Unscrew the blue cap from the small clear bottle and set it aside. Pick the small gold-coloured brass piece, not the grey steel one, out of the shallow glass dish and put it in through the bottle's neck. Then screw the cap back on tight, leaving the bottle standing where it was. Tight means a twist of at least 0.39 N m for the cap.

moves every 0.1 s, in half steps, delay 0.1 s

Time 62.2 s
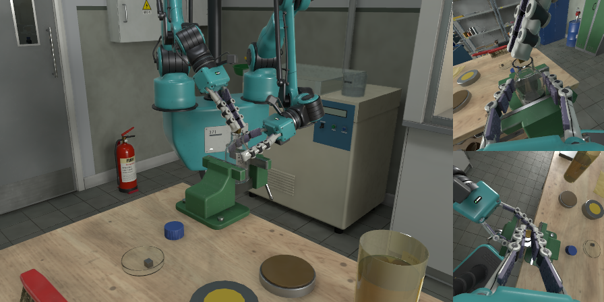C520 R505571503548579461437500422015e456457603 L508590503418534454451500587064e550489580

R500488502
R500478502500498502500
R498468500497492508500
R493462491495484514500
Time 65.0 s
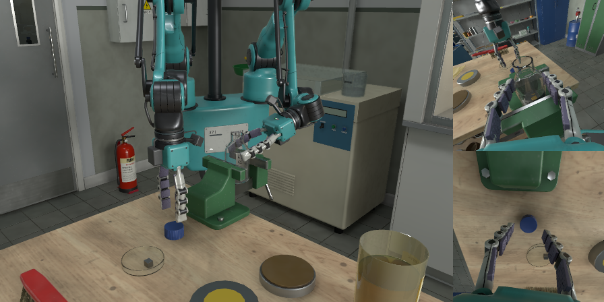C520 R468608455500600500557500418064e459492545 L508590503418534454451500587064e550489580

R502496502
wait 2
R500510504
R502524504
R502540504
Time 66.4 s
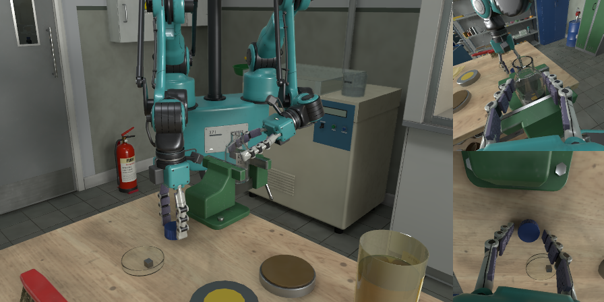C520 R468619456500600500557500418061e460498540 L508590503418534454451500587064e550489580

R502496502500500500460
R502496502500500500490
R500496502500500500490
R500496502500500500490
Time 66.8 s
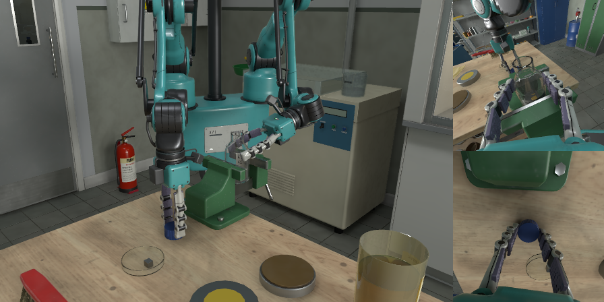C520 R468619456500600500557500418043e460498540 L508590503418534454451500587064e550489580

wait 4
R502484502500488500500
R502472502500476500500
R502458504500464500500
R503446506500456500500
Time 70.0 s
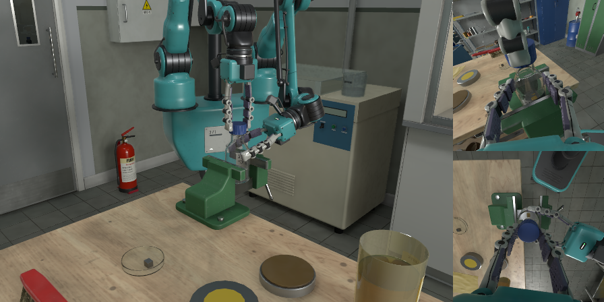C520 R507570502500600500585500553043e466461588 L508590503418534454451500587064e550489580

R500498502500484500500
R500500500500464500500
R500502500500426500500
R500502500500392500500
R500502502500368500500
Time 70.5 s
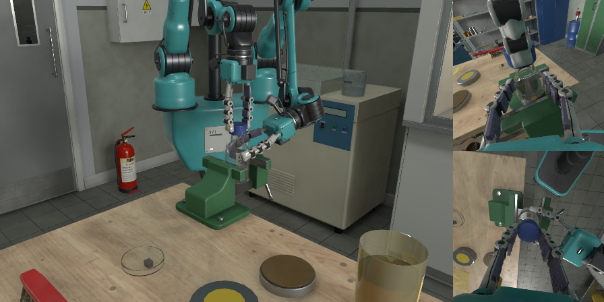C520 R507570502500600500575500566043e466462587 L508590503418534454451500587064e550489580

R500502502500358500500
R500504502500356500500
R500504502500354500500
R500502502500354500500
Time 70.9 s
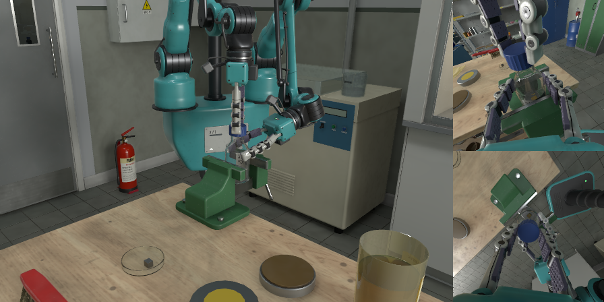C520 R507572502500600500499500600043e466462587 L508590503418534454451500587064e550489580

R500502502500358500500
R498506502498382500500
R500510502498414500500
R500512502498450500500
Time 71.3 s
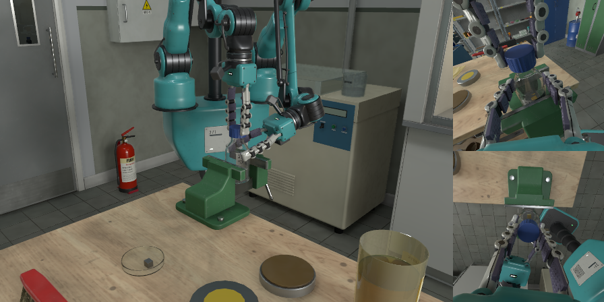C520 R507573502500600500432500573043e466462586 L508590503418534454451500587064e550489580

R500512502500480500500
R500508502500518500500
R500504502500556500500
R500504502498594500500
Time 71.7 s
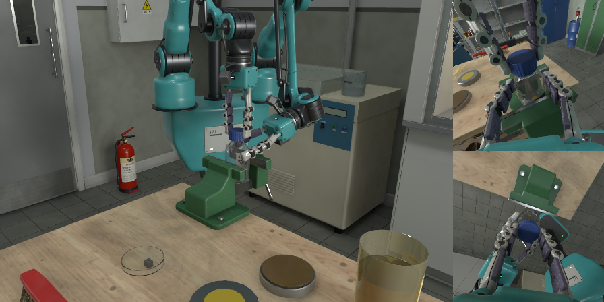C520 R507574502500600500423500564043e467462585 L508590503418534454451500587064e550489580

R500504502500622500500
R500504500500638500500
R500504500500646500500
R498504500498648500500
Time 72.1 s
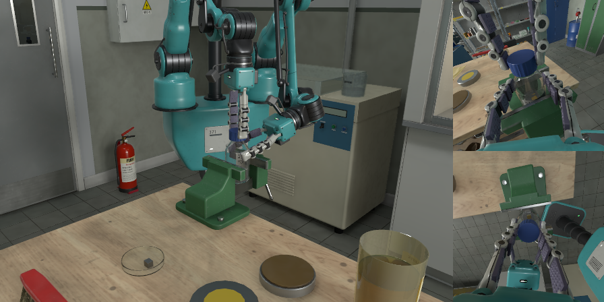C520 R507574502500600500481500598043e467463585 L508590503418534454451500587064e550489579

R498504502498650500500
R498504502498650500500
R500504502498650500500
R500504502498650500500
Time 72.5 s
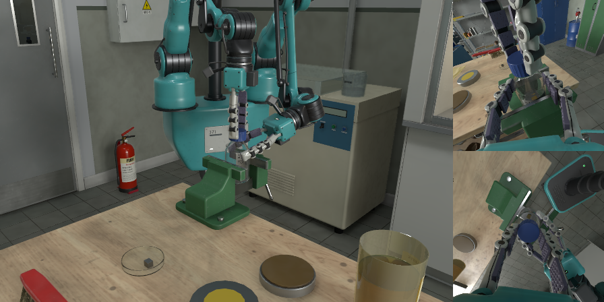C520 R507575502500600500558500581043e467462585 L508590503418534454451500587064e550489580

R500504502500650500500
R500504502500650500500
R500504502500650500500
R500504502498650500500
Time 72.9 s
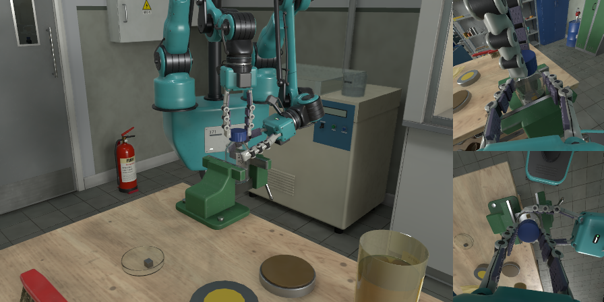C520 R506575502500600500597500522043e467463585 L508590503418534454451500587064e550489580

R500504502498650500500
R500504502500650500500
R500504502500650500500
R500504502500650500500
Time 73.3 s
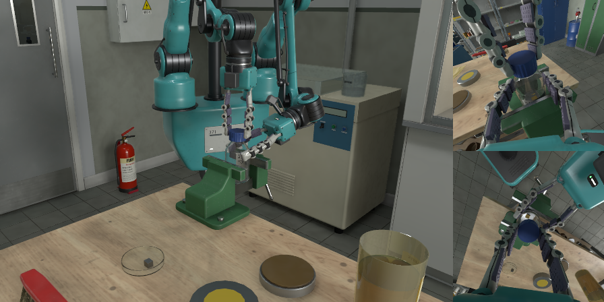C520 R506575502500600500583500444043e467463585 L508590503418534454451500587064e550489580

R500504502500650500500
R500502502500650500500
R500502502500650500500
R500502500500650500500
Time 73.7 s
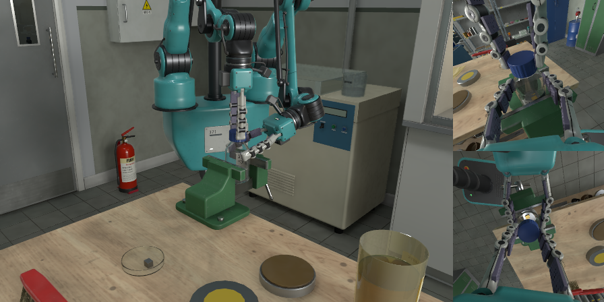C520 R506575502500600500504500400043e467463585 L508590503418534454451500587064e550489580

R500502500500646500500
R500502500500622500500
R500502502500592500500
R500502502500556500500
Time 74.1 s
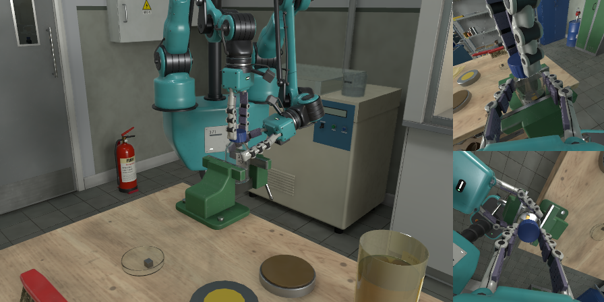C520 R506575502500600500435500424043e467463585 L508590503418534454451500587064e550489580

hold
hold
hold
hold
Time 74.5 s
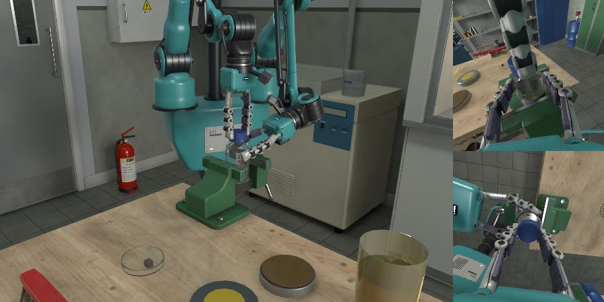C520 R506575502500600500423500436043e467463585 L508590503418534454451500587064e550489580

R500502500500502500514
R500502500500498500500
R500502500500476500500
R500500502500448500500
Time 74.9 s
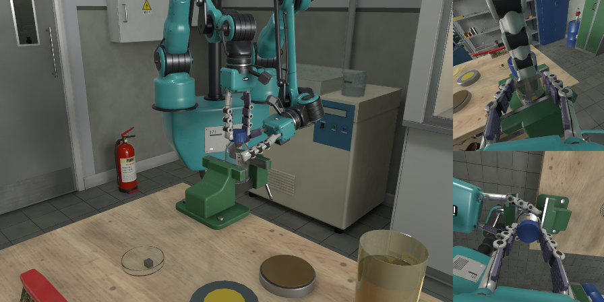C520 R506576502500600500423500436055e467463585 L508590503418534454451500587064e550489580

R500496504500414500500
R500496504500388500500
R500496502500372500500
R500496502500364500500
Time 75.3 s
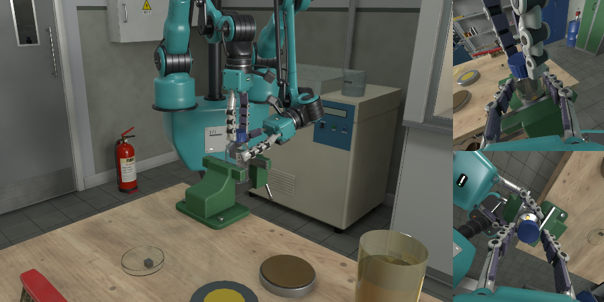C520 R506576502500600500470500405057e467463585 L508590503418534454451500587064e550489580

R500496502500364500500
R500496502500362500500
R500496502500364500500
R500496502500362500500
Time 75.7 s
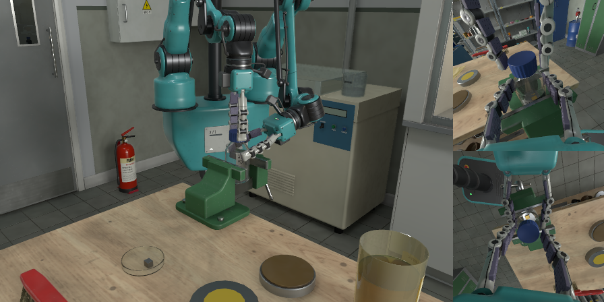C520 R506576502500600500536500407057e467463585 L508590503418534454451500587064e550489580

R500498502500364500500
R500498502500362500500
R500498502500362500500
R500496502500362500500
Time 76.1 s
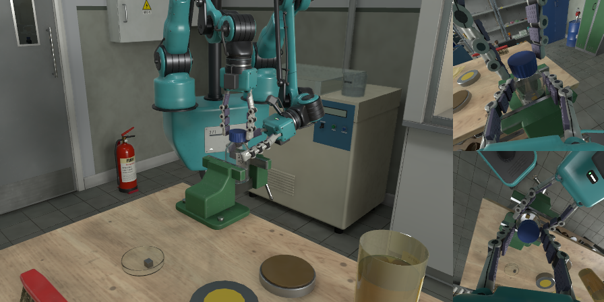C520 R506576502500600500590500457057e467463585 L508590503418534454451500587064e550489580

R500496502500364500500
R500496502500364500500
R500496502500364500500
R500496502500362500500
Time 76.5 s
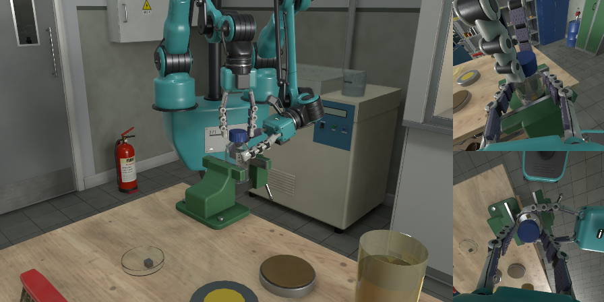C520 R506575502500600500595500532057e467463585 L508590503418534454451500587064e550489580

R500496502498362500500
R500496502498362500500
R500496504498364500500
R500496504500364502500
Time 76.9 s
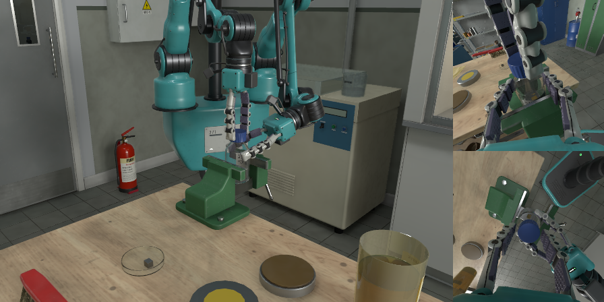C520 R506575502500600500537500593057e467463585 L508590503418534454451500587064e550489580

R500496502500364502500
R500496502500366500500
R500496502500388500500
R500498502500416500500
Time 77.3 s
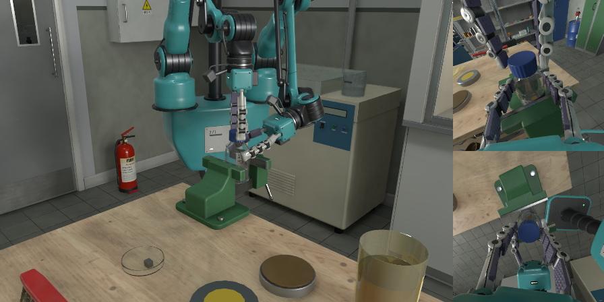C520 R506575502500600500465500594057e467463585 L508590503418534454451500587064e550489580

R500498502500450500500
R500498502500476500460
R500496502500492500460
R500496502500502500460
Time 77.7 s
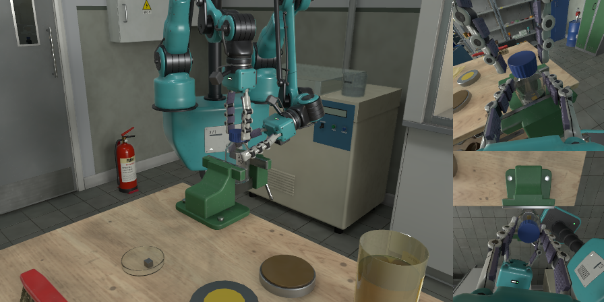C520 R507575502500600500446500584056e467463585 L508590503418534454451500587064e550489580

R500496502500526500460
R500496502500552500490
R500498502500586500490
R500498502498610500490
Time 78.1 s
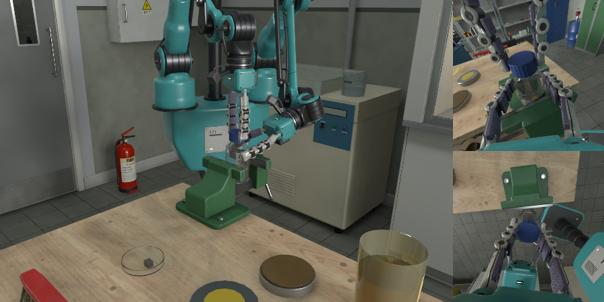C520 R506575502500600500460500592043e467463585 L508590503418534454451500587064e550489580

R500498502498626500500
R500498502500632500500
R500498502500636500500
R500498502500636500500
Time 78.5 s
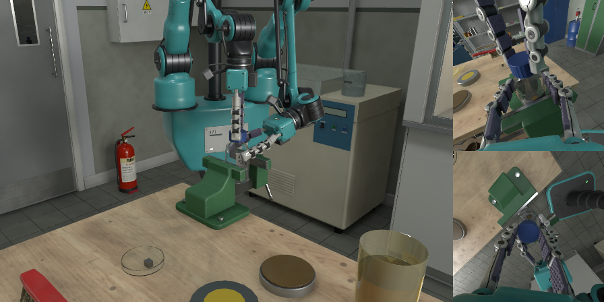C520 R506575502500600500537500593043e467463585 L508590503418534454451500587064e550489580

R500498502498636500500
R500498502500636500500
R500498502500636500500
R500498502500636500500
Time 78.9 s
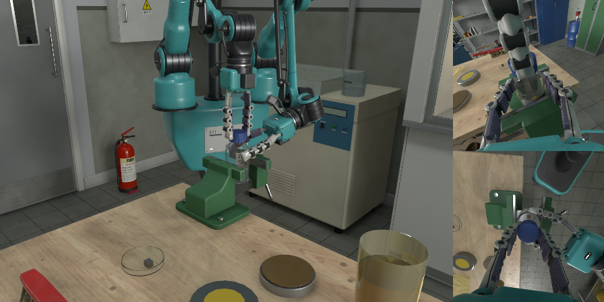C520 R506575502500600500591500542043e467463585 L508590503418534454451500587064e550489580

R500498502498636500500
R500496502498636500500
R500496502500636500500
R500496500500636500500
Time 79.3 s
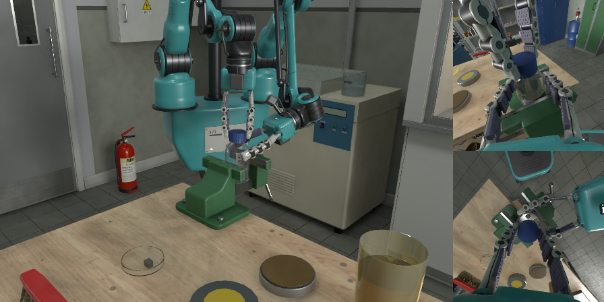C520 R506576502500600500597500477043e467463585 L508590503418534454451500587064e550489580

R500496502500636500500
R500496502500636500500
R500496502498636500500
R500496502500636500500
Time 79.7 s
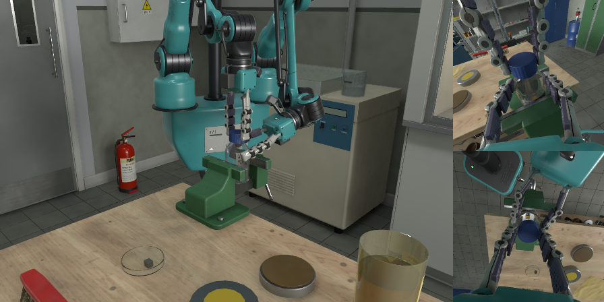C520 R507576502500600500555500417043e467463585 L508590503418534454451500587064e550489580

R500496502500636500500
R500496502500630500500
R500496502500608500500
R500496502500578500500
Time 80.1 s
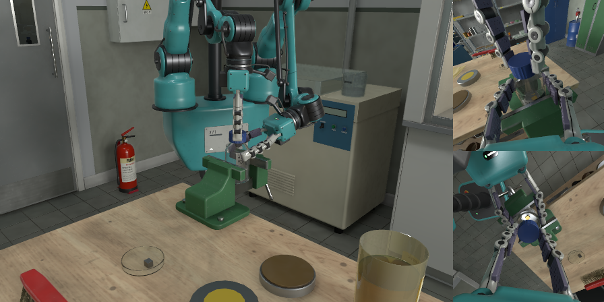C520 R507576502500600500477500403043e467463585 L508590503418534454451500587064e550489580

R500496502500546500500
hold
hold
hold
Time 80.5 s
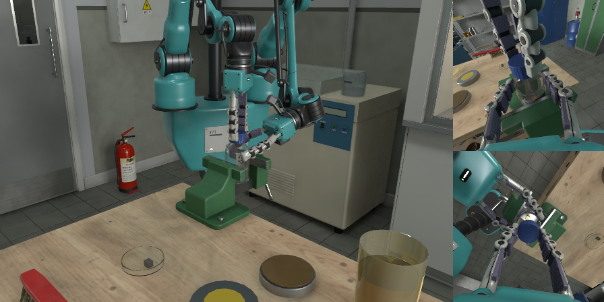C520 R507576502500600500458500409043e467463585 L508590503418534454451500587064e550489580

hold
R500496502500530500500
R500496502500554500500
R500496502500554500500
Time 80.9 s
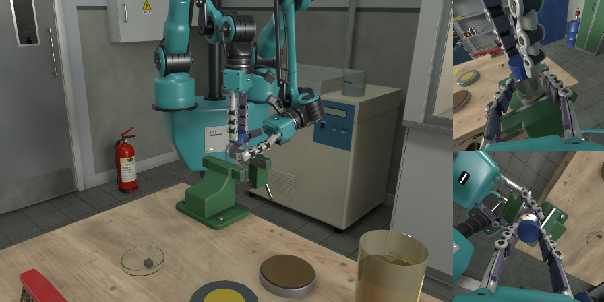C520 R507576502500600500448500415043e467463585 L508590503418534454451500587064e550489580

R500496502500534500500
hold
hold
hold
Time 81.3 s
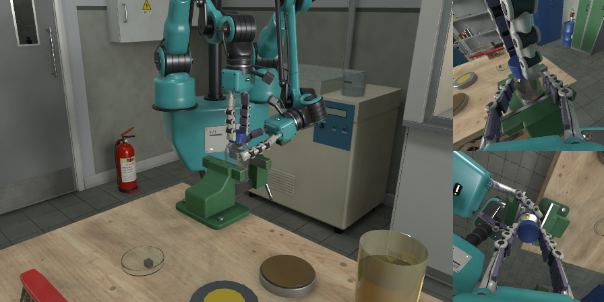C520 R507576502500600501439500420044e467463584 L508590503416534458455500589064e551490579

hold
R500496502498512500520 L500498500500490500527
hold
hold
R500494502500508500500 L500496502
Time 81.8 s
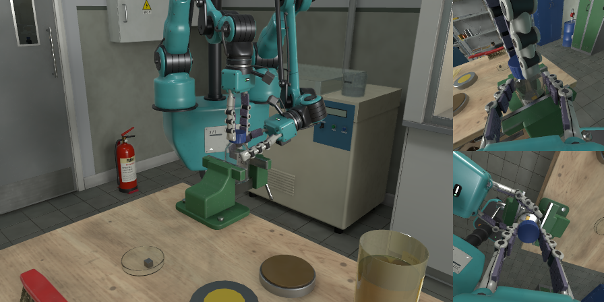C520 R507576502500600500438500421044e467463585 L508590503416534457455500589066e551490579

R500484504 L509488511
R500468504 L524478517
R497442510 L547462529
R494420516 L566444539
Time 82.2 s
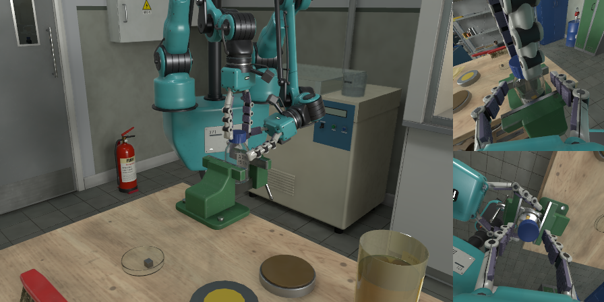C520 R506573502500600500436500423064e466462587 L510588504418534454451500587091e552487582

R487408527 L576432546
R484410537500500500540 L576426546500500500525
R484426537500500500540 L563436536
R487446531500500500540 L546450527
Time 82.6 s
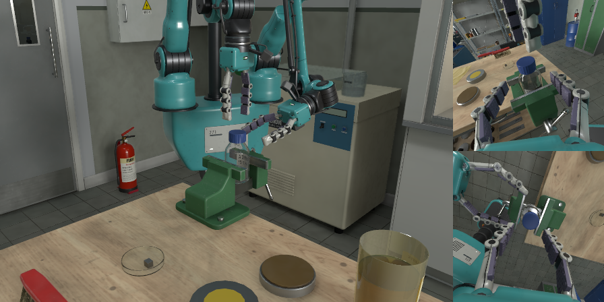C520 R505561505500600500436500423064e463459594 L520580510418534454451500587091e555480590

R490468519500500500540 L525470515
R495484510500500500528 L511484507
hold
hold
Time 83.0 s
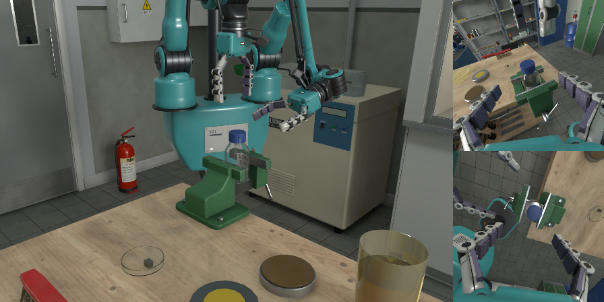C520 R503555509500600500436500424115e460458600 L526573513418534454451500587116e557476596

hold
hold
hold
hold
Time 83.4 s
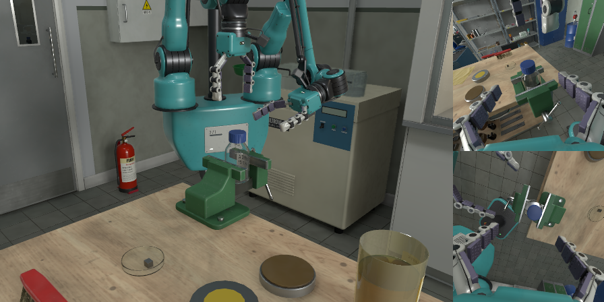C520 R503554509500600500436500423116e460458600 L527573513418534454451500587116e557476596

hold
hold
hold
hold
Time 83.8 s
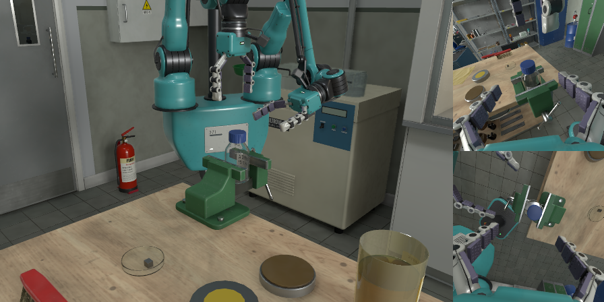C520 R503554509500600500436500423116e460458600 L527573513418534454451500587116e557476596

done
